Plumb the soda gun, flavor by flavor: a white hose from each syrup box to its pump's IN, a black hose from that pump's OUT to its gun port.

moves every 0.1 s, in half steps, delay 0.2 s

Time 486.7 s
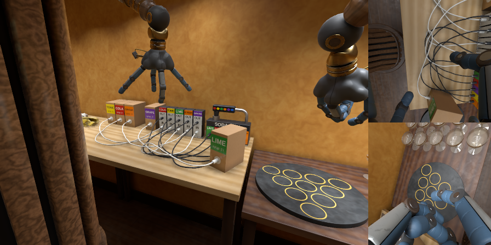C517 R622537389550581530430558458000t500522644i517500679m500476603r482500679e586410289 L468526449492598519465479591114t500567679i646500658m500433679r354500658e403404491

Rt500507492
Rt500507492
Rt500507492
hold
Rt500507489
hold
hold
hold
Rt500507491
Rt500507492
Rt500507492
Rt500507492
hold
Rt500507489
done
